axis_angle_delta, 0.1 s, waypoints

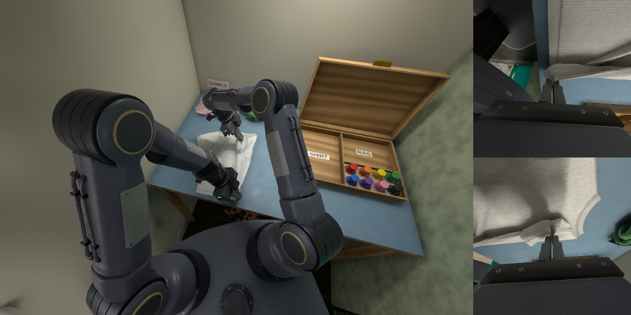R 546 -173 60, -24 -43 -87, 87 -50 0, 4. L 281 -90 43, -25 -42 -87, 86 -50 0, 3. Base. Head -15 57. Camera 41 -19 705, 52 -14 -84, -26 -97 0

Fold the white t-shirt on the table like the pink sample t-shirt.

right position: -0.1 -1.4 1.3; rotation: 0.86 -0.51 0.01 2.2; gripper: 0.1
left position: -0.5 -0.5 0.2; rotation: 0.91 -0.42 0.02 2.1; gripper: 0.2
base: 0.0 0.0 0.0
head: 0.2 0.0
